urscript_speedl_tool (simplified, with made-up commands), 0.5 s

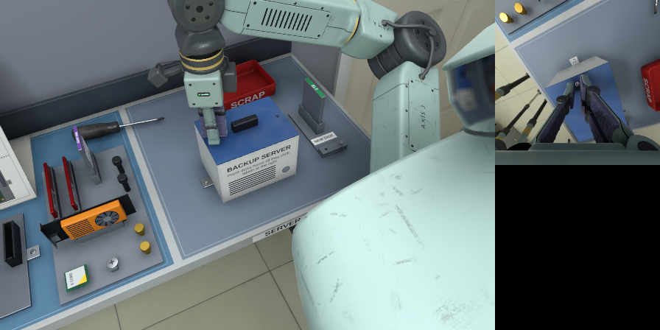R -80 478 478, 0 100 0, -2 0 100, 8. Camera 611, -3 77 64, 100 4 0

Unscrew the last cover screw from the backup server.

speedl(in_tool([0.001, -0.001, -0.002, 0.00, 0.00, 0.35]), a=5)
rq_move(217)
